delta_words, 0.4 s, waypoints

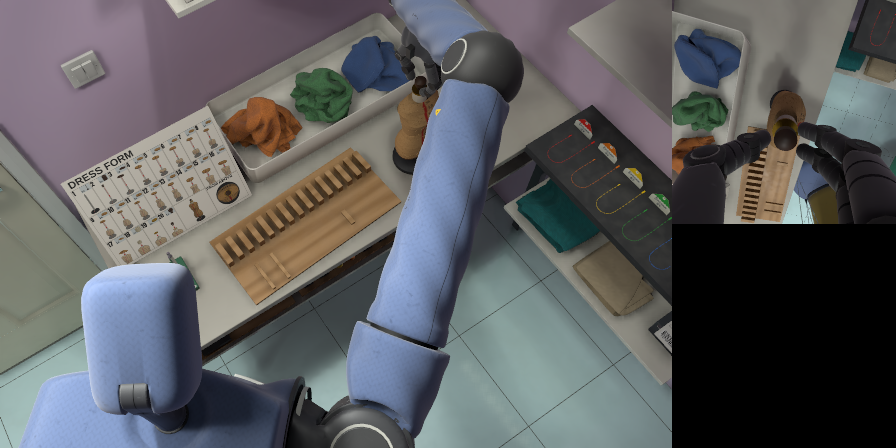R 137 1316 1063, 0 100 1, 70 0 -71, 33, tips 0 -29 177, 15 27 178, -15 28 178. Base. Camera 1668, -5 89 45, 100 5 0

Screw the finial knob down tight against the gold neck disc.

R left 1 near 1 ccw 45 close 1t500500500i500500500m500500500 B500500500
